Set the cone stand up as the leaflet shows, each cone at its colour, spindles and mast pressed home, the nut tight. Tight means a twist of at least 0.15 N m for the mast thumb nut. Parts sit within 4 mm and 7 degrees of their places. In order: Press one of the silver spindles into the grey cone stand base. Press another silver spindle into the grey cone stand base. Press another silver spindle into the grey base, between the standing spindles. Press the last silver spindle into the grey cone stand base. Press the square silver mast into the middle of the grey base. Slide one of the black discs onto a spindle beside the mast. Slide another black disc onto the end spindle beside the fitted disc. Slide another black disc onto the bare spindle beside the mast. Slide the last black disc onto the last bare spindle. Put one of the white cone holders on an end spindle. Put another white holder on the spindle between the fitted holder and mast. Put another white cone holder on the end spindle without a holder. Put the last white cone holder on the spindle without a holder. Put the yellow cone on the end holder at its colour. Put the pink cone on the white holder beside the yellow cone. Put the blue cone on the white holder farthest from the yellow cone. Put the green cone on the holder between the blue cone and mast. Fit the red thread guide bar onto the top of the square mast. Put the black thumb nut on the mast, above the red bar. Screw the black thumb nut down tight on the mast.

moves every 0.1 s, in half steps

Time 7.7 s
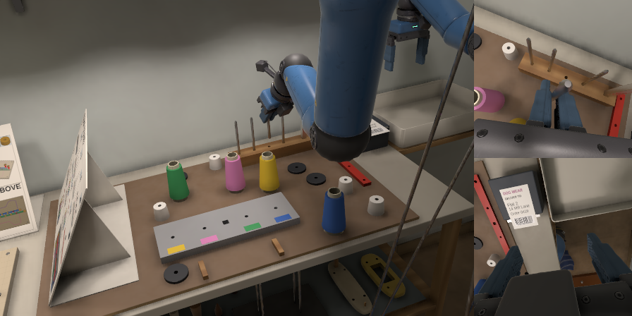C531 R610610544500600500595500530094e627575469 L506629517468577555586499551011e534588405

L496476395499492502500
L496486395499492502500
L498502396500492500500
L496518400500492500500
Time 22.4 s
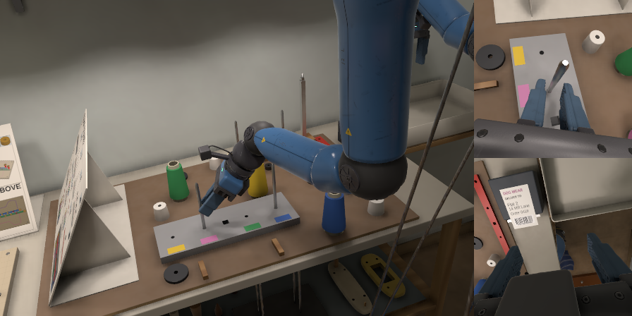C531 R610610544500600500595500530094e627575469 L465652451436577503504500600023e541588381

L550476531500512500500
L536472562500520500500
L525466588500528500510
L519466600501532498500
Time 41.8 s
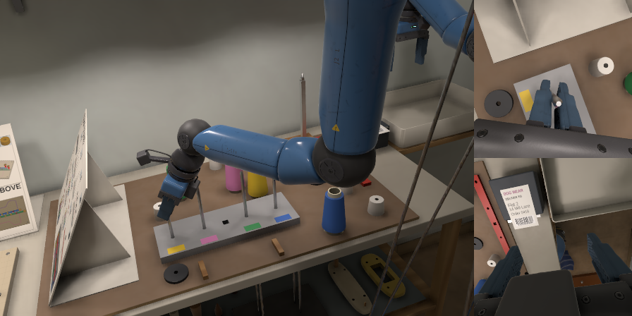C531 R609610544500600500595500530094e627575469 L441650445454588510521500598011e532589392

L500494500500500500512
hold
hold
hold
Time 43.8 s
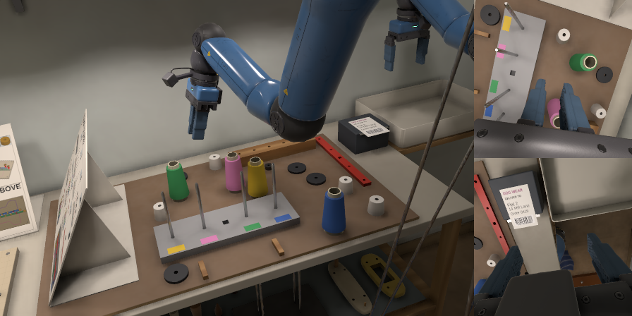C531 R610610544500600500595500530094e627575469 L462618481474596488459500591023e517581421

L551486567508466488500
L552488565507466490500
L555486564507466490500
L555486564509464491500
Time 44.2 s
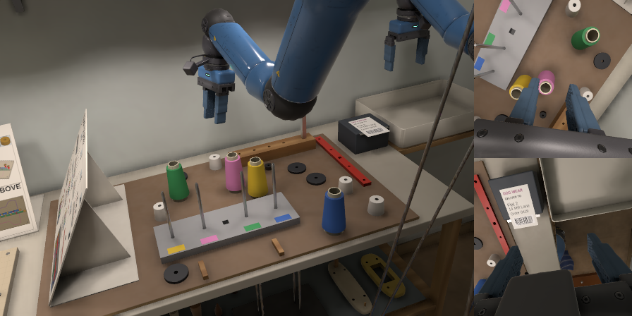C531 R610610544500600500595500530094e627575469 L474615496485598487436500577039e516576433

L556486562510464491500
L558486563510466491500
L558486561510466491500
L559486559510466493500
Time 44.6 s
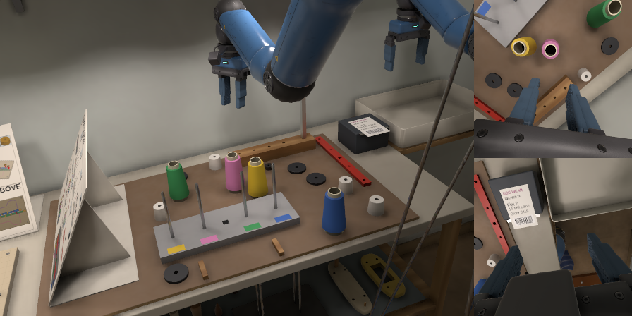C531 R610610544500600500595500530094e627575469 L487612510494599492418500557039e517571441

L562486558510466493500
L562484558511464494500
L563486556513464495500
L563486554513466495500
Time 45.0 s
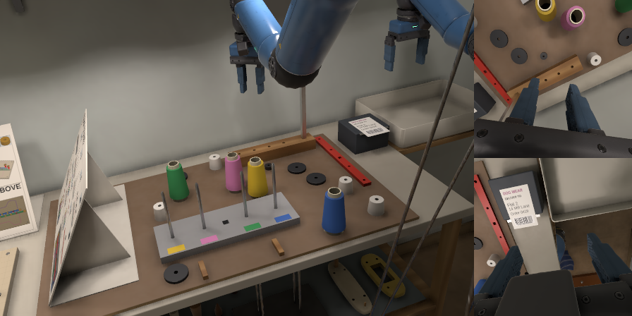C531 R610610544500600500595500530094e627575469 L498609521499600497407500536039e521567447

L564486553512466497500
L564484553512466497500
L567484552512466499500
L568486550512466499500
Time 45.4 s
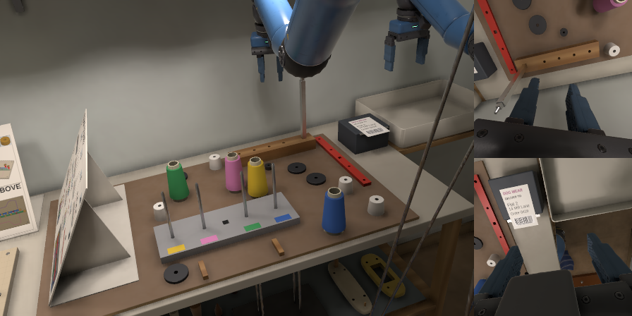C531 R610610544500600500595500530094e627575469 L513606533501600507401500511039e526563452

L567488547513466499500
L566492544513466501500
L562500543511468500500
L553526534509472500500
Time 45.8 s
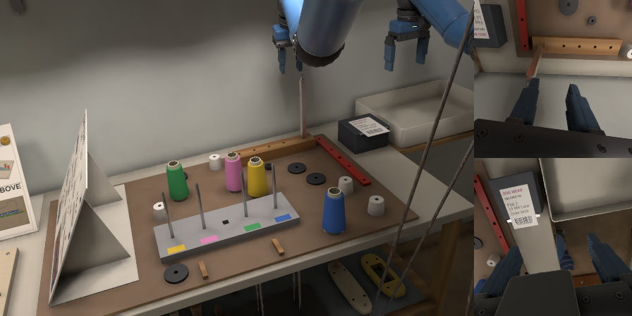C531 R610610544500600500595500530094e627575469 L527605543497599515401500485039e534560456

L541550527508480501500
L528564517505486502500
L517562510504490502500
L507538503
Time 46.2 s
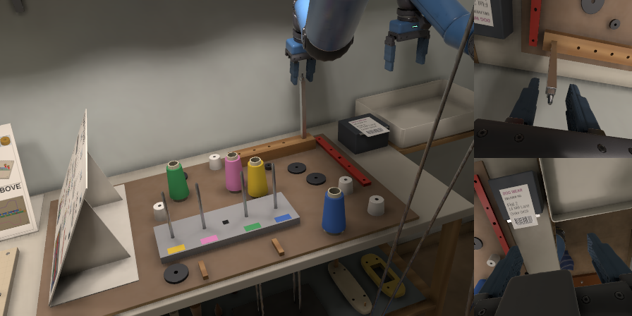C531 R610610544500600500595500530094e627575469 L536617549493598519405499469039e538559458

L502512501
hold
hold
hold
hold
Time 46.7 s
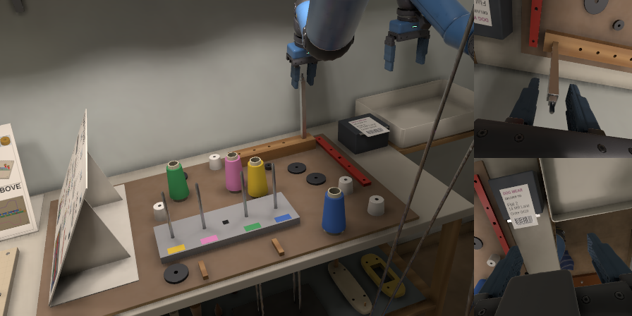C531 R610610544500600500595500530094e627575469 L536619549493598519405500469039e538559458

L499516502
L498532505
L497536507503500499500
L497534507503500499461
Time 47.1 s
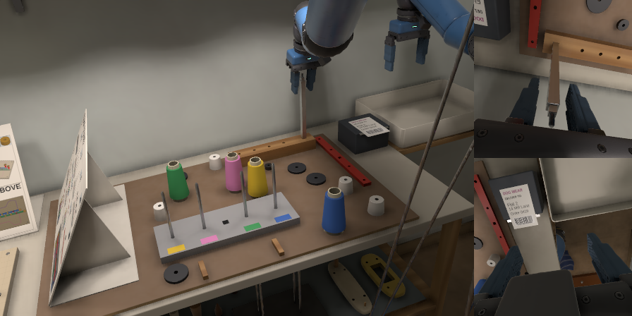C531 R610610544500600500595500530094e627575469 L536624550494598520405500469039e538557459

L498526504
L499512502
L500504500
hold
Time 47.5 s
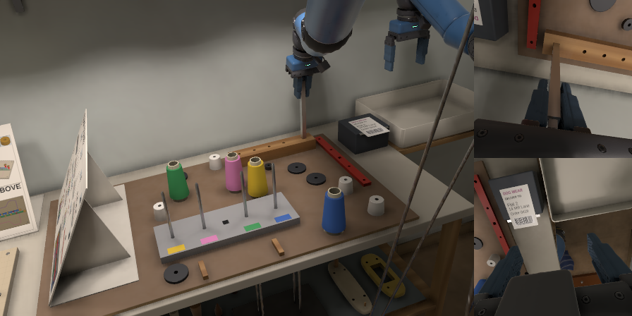C531 R610610544500600500595500530094e627575469 L536628551494598520405500469017e537555460

hold
hold
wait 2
L500468500
L498432499
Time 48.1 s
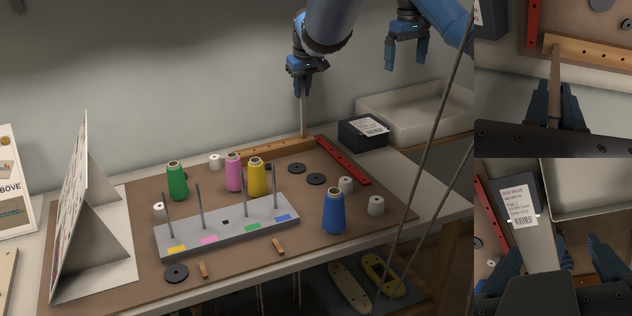C531 R610610544500600500595500530094e627575469 L536626551494598520405500469017e537556460

L496412500
L488414497
L469434497
L447462496
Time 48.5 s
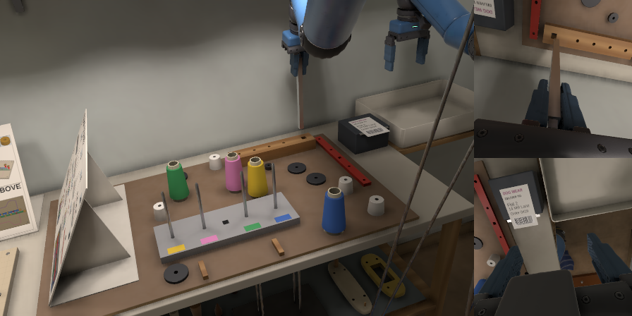C531 R610610544500600500595500530094e627575469 L532609550494598520405500469017e536558459

L421486496
L402500494
L394506488
L393508481
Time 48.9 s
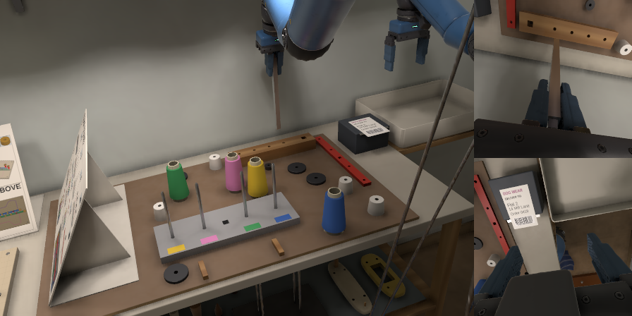C531 R610610544500600500595500530094e627575469 L512608549494598520405501469017e527558458

L397508476
L399506471
L401506462499500502500
L404506455
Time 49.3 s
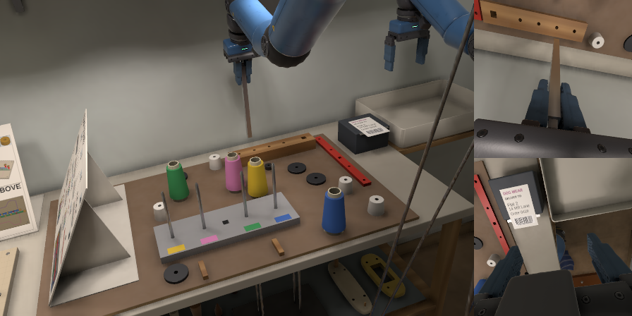C531 R610610544500600500595500530094e627575469 L489610542494598520405500470017e516559454

L411508443
L418508433
L427508422
L440506412
